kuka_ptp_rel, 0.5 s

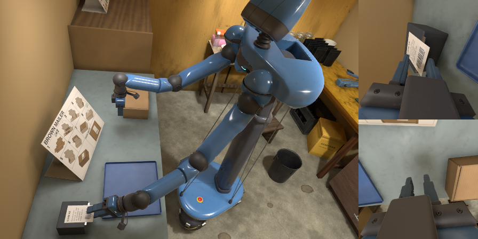R joints -19 56 52 0 -108 13, 682 -10 972, 0 0 -100, 10 -99 0, 25. L joints 35 36 54 48 -40 -145, 740 546 891, 90 4 -44, -44 -3 -90, 40. Torso joints 637. Base. Camera 566 1061 1983, -15 -71 -69, -99 6 16

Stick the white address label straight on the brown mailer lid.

R: PTP_REL {A1 0.00, A2 0.09, A3 -0.22, A4 0.00, A5 0.11, A6 0.00}
L: PTP_REL {A1 -0.13, A2 0.50, A3 -1.06, A4 0.63, A5 0.66, A6 -0.84}
L: GRIP(31.6)
